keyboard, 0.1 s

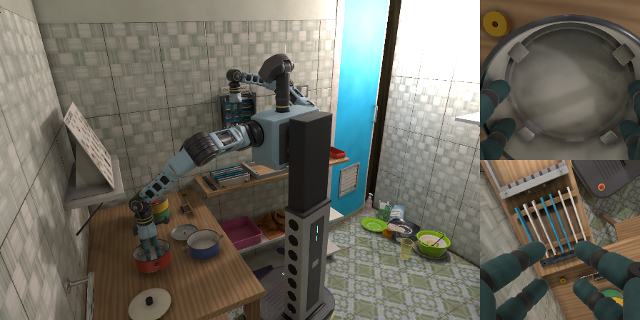R -38 367 1574, 0 100 -1, 8 -1 -100, 22, tips 19 -19 131, 19 19 131, -19 19 131, -19 -19 131. L -382 729 921, 0 100 0, 47 0 -88, 96, tips 20 64 132, 19 -49 133, -19 -48 133, -19 62 131. Base. Camera 817, -2 37 93, 100 5 0

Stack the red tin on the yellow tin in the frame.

L> d2 r8 w11 e1 z15
